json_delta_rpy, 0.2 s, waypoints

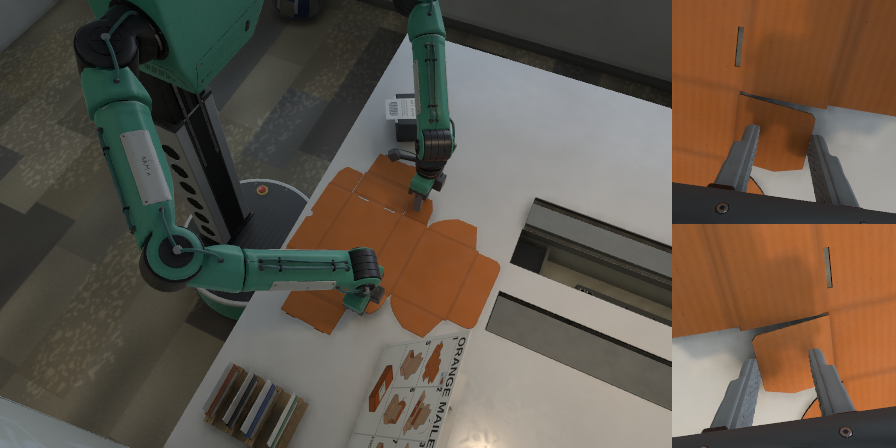R 635 -266 31, 1 10 -100, 0 100 10, 42. L 632 55 30, -1 -9 -100, -1 100 -9, 42. Base. Camera 843 -704 1218, -27 43 -86, 87 49 -3

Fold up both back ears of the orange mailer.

{"right": {"position": {"x": -0.7, "y": 12.7, "z": 18.8}, "rotation": {"roll": 3.6, "pitch": 0.1, "yaw": 0.0}, "grip": 0.37}, "left": {"position": {"x": -1.6, "y": -12.7, "z": 19.0}, "rotation": {"roll": -3.8, "pitch": -0.4, "yaw": -0.5}, "grip": 0.36}, "base": {"forward": 0.0, "left": -0.1, "turn_left": 0.0}}
